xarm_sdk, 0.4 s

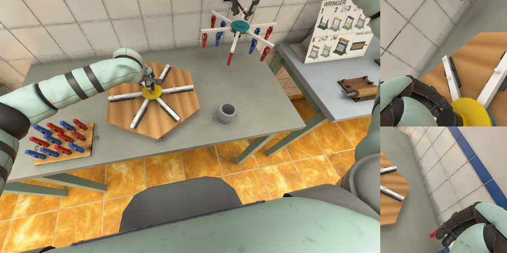R 581 -265 352, 0 0 -100, 82 57 0, 26, tips 13 20 105, 18 59 105, 3 59 105. L 561 51 123, -1 1 -100, -98 21 1, 24, tips 13 -21 104, 18 -57 105, 3 -58 105. Base. Camera 109 -14 586, 46 -10 -88, -19 -98 2
right.set_servo_cartesian([580.7, -265.3, 351.6, 180.0, -0.3, 124.6])
right.set_gripper_position(275)
right.move_thumb(12.7, 20.0, 104.7)
right.move_index(17.7, 58.7, 105.0)
right.move_middle(3.1, 58.7, 105.5)
left.set_servo_cartesian([560.7, 50.8, 122.8, 179.6, 0.3, -102.1])
left.set_gripper_position(256)
left.move_thumb(13.4, -21.0, 104.1)
left.move_index(18.2, -57.4, 105.4)
left.move_middle(3.0, -58.3, 104.7)
base.move(0.0, 0.0, 0.0)

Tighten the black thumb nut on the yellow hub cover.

right.set_servo_cartesian([580.4, -265.4, 351.8, 180.0, -0.2, 124.6])
right.set_gripper_position(273)
right.move_thumb(12.9, 20.4, 104.7)
right.move_index(17.7, 58.8, 105.0)
right.move_middle(3.2, 58.8, 105.5)
left.set_servo_cartesian([559.7, 53.1, 122.6, 179.7, -0.1, -153.0])
left.set_gripper_position(96)
left.move_thumb(12.8, -29.9, 102.1)
left.move_index(17.7, -50.1, 103.6)
left.move_middle(3.2, -54.6, 103.7)
base.move(-0.1, 0.0, 0.0)
